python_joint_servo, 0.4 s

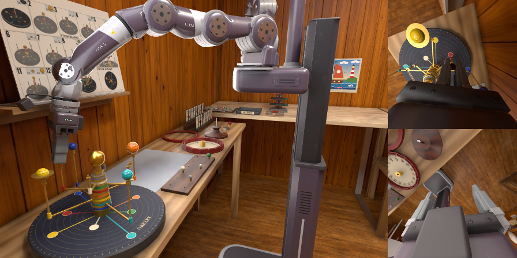R joints 66 13 32 118 0 16 -37, 177 -445 298, 0 0 -100, -47 -88 0, 94. L joints 42 87 -18 59 -6 40 -157, 499 599 199, 11 19 -98, 87 -50 0, 14. Torso joints 927. Base. Camera -37 1040 426, 33 -91 -24, -94 -34 0
right.servo_j([1.147, 0.229, 0.565, 2.065, 0.000, 0.284, -0.654])
right.gripper.move(0.094)
left.servo_j([0.728, 1.527, -0.309, 1.024, -0.103, 0.693, -2.745])
left.gripper.move(0.014)
torso.move(0.927)
base.move(0.000, 0.000, 0.000)

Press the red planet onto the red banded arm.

right.servo_j([1.146, 0.229, 0.565, 2.065, -0.001, 0.284, -0.652])
left.servo_j([0.724, 1.604, -0.312, 0.896, -0.105, 0.774, -2.746])
left.gripper.move(0.000)
